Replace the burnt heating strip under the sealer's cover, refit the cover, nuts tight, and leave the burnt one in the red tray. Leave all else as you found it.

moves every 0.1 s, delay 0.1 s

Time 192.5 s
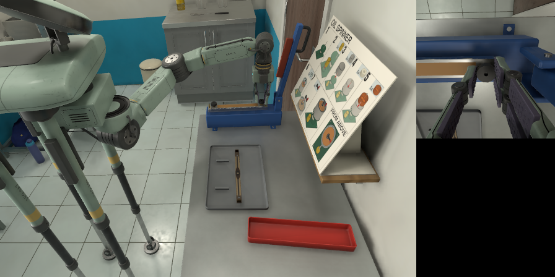C539 R547663515500600500596500474024e459622519

R500500500500557500500e499503501
R500500500499553500500
R500500500499533500500
R500500500500513500500
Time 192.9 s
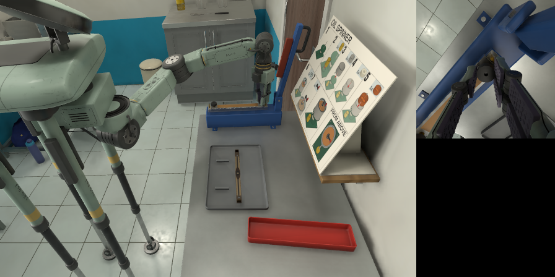C539 R547663515500600500556500417024e459623519

hold
hold
R500500500500476500510e499494499
R500500500500453500509
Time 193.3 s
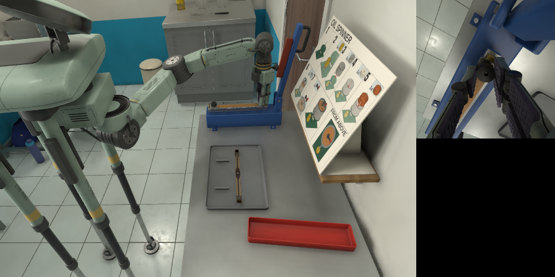C539 R547663515500600500546500411024e459624519

R500500500500444500500
R500500499500444500500e498497500
R500500500500443500500
R500499500500443500500e498494499
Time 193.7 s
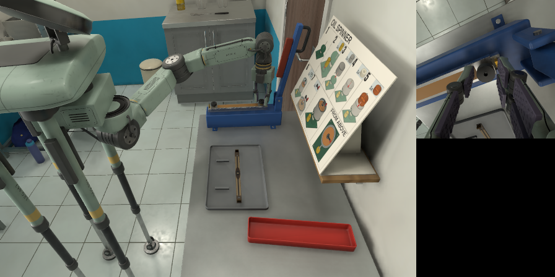C539 R547663515500600500594500465033e459622519

R500500500500443500500
R500500500500443500500e500494499
R500500500500443500500
R500500500500445500500e500494499
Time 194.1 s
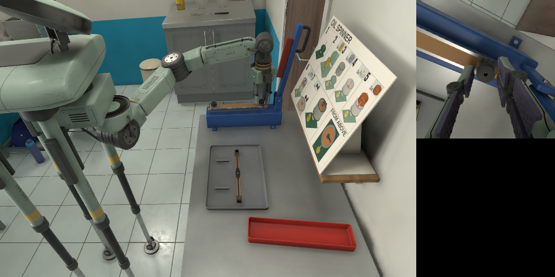C539 R547663515500600500588500548033e459620518

R500500500500444500500
R500500500500444500500e499495499
R500500500500444500500
R500500500500444500500e499494499
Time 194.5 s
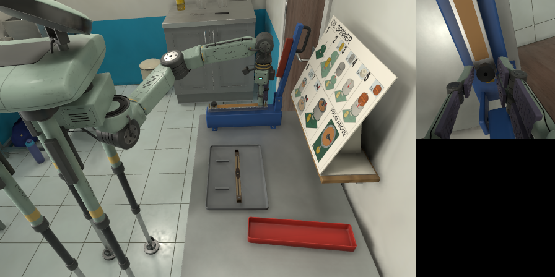C539 R547663515500600500524500597033e458618518

R500499500500443500500
R500499500500444500500e499493498
R500501500500444500500
R500500500500444500500e498492498
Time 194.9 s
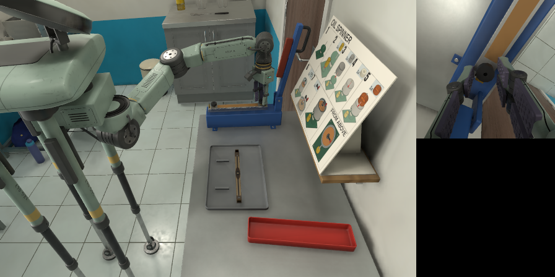C539 R547663515500600500444500583033e458615517

R500500500500444500500
R500499500500445500500e499491497
R500500500500444500500
R500499500500444500500
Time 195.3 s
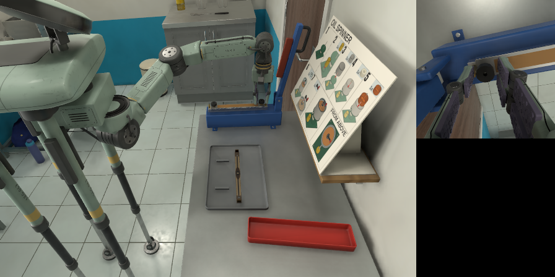C539 R547663515500600500401500515033e457612516

R500500500500444500500e499492497
R500500500500443500500
R500500500500444500500e499490496
R500500500500452500488
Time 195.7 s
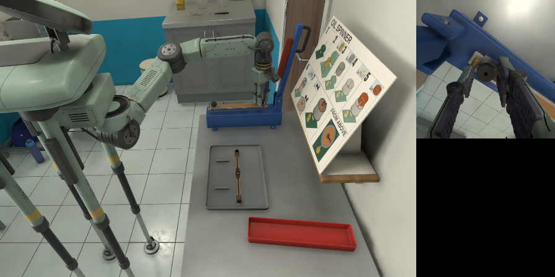C539 R547663515500600500429500429033e457608515

R500500500501489500500
R500500500500532500500
R500501500500552500500e500506503
R500500499500557500500
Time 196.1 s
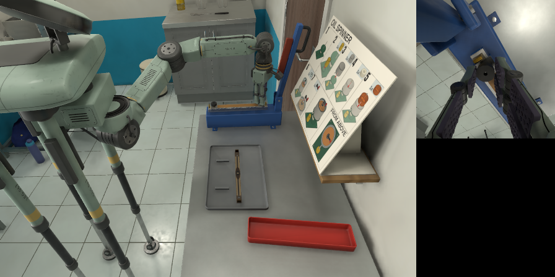C539 R547663515500600500435500424024e457609515

R500500499500556500500
R500500499499557500500e501509503
R499500499499556500500
R499500499500557500500e500507503
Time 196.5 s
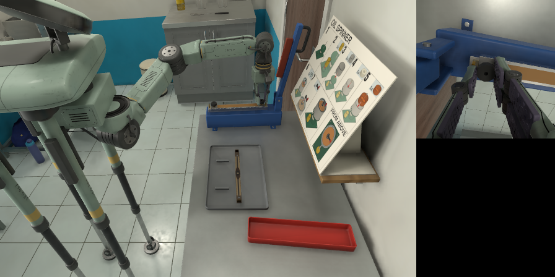C539 R547663515500600500400500497024e457612516

R499500500500556501500
R499500500500556501500e502506501
R499500500500557501500
R499500500500556500500e501506502
